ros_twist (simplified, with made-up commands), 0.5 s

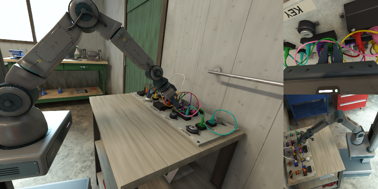R 737 52 61, 65 -1 -76, 2 100 0, 11. Base. Camera 386 -521 318, 24 92 -31, 97 -23 7

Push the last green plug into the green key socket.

twist: {linear: {x: 0.001, y: 0.000, z: -0.038}, angular: {x: 0.00, y: 0.00, z: 0.00}}
gripper: {position: 0.000}
cmd_vel: {linear: {x: 0.000, y: 0.000}, angular: {z: 0.000}}
